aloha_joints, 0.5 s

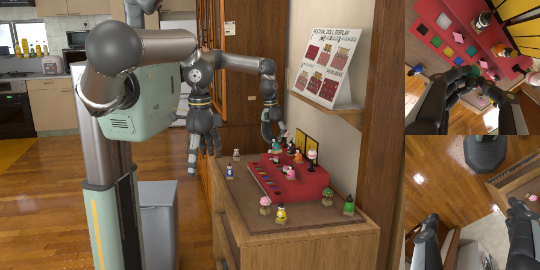R joints 121 48 -95 144 -84 27 97, 336 -185 370, 0 0 -100, 0 100 0, 126, tips 0 -75 145, 23 74 147, 0 74 147, -23 74 147. L joints 113 87 -117 116 -77 -3 -81, 421 463 225, 14 -3 -99, 94 -32 14, 16, tips 0 17 144, 23 -10 146, 0 -17 147, -23 -10 146. Torso joints 779. Base. Camera 675 -1021 727, -35 88 -30, 93 36 -4
[1.964, 1.525, -2.049, 2.022, -1.345, -0.059, -1.409, 0.13, 0.000, 0.017, 0.144, 0.023, -0.010, 0.146, 0.000, -0.017, 0.147, -0.023, -0.010, 0.146, 2.120, 0.836, -1.654, 2.517, -1.458, 0.478, 1.692, 1.00, 0.000, -0.075, 0.145, 0.023, 0.074, 0.147, 0.000, 0.074, 0.147, -0.023, 0.074, 0.147, 0.779, 0.000, 0.000, 0.000]

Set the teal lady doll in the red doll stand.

[1.818, 1.489, -2.115, 1.867, -1.125, -0.093, -1.711, 0.01, 0.000, 0.013, 0.143, 0.023, -0.010, 0.146, 0.000, -0.010, 0.145, -0.023, -0.010, 0.145, 2.121, 0.837, -1.653, 2.519, -1.458, 0.479, 1.694, 1.00, 0.000, -0.075, 0.145, 0.023, 0.074, 0.147, 0.000, 0.074, 0.147, -0.023, 0.074, 0.147, 0.779, 0.000, 0.000, 0.000]
